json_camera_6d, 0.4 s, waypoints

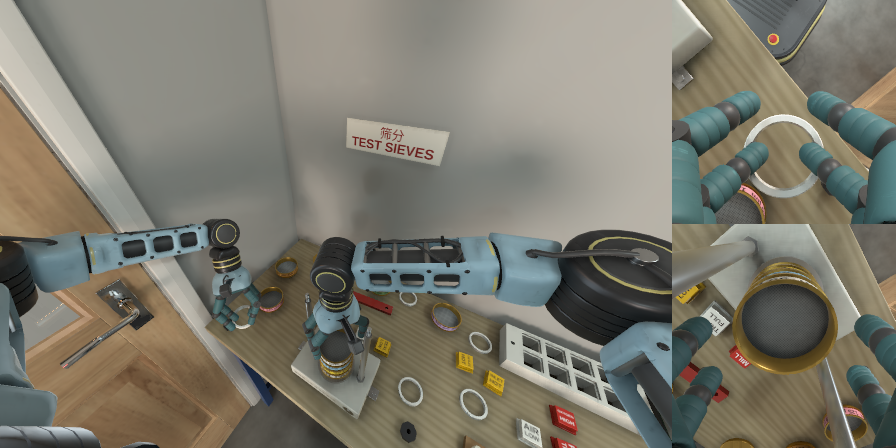R 1 239 481, 1 79 61, -91 25 -32, 85, tips 18 -51 131, 19 51 131, -19 51 131, -19 -51 131. L -234 234 558, 14 97 21, -95 20 -25, 27, tips 19 22 131, 19 -22 131, -19 -18 130, -19 18 130. Base. Camera 661, 0 -79 -61
{"right": {"position": [0.001, 0.239, 0.481], "rotation": [0.409, 0.556, -0.723, -0.912, 0.254, -0.321], "gripper": 0.085, "thumb": [0.018, -0.051, 0.131], "index": [0.019, 0.051, 0.131], "middle": [-0.019, 0.051, 0.131], "ring": [-0.019, -0.051, 0.131]}, "left": {"position": [-0.234, 0.234, 0.558], "rotation": [0.287, 0.158, -0.945, -0.947, 0.195, -0.255], "gripper": 0.027, "thumb": [0.019, 0.022, 0.131], "index": [0.019, -0.022, 0.131], "middle": [-0.019, -0.018, 0.130], "ring": [-0.019, 0.018, 0.130]}, "base": [0.000, 0.000, 0.000]}

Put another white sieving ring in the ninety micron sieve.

{"right": {"position": [0.001, 0.190, 0.445], "rotation": [0.409, 0.556, -0.724, -0.913, 0.254, -0.321], "gripper": 0.052, "thumb": [0.018, -0.030, 0.131], "index": [0.019, 0.033, 0.132], "middle": [-0.019, 0.033, 0.131], "ring": [-0.019, -0.033, 0.132]}, "left": {"position": [-0.210, 0.195, 0.518], "rotation": [0.169, 0.148, -0.974, -0.982, 0.109, -0.154], "gripper": 0.027, "thumb": [0.019, 0.022, 0.131], "index": [0.019, -0.022, 0.131], "middle": [-0.019, -0.045, 0.133], "ring": [-0.019, 0.044, 0.133]}, "base": [0.000, 0.000, 0.000]}
